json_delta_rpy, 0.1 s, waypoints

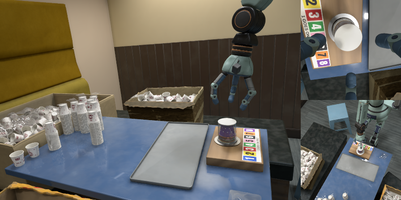R 430 93 171, 18 14 -97, 90 -41 11, 77, tips 0 -47 147, 40 23 146, -40 23 146. Camera 284 823 419, 50 -81 -29, -86 -49 -10

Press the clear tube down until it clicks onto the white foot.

{"arm": {"position": {"x": -3.2, "y": -3.0, "z": 16.3}, "rotation": {"roll": 3.2, "pitch": -4.8, "yaw": -0.2}, "grip": 0.55, "thumb": {"thumb_x": 0.0, "thumb_y": -0.6, "thumb_z": -0.2}, "index": {"index_x": 0.2, "index_y": 0.2, "index_z": 0.0}, "middle": {"middle_x": -0.3, "middle_y": 0.3, "middle_z": 0.0}}}
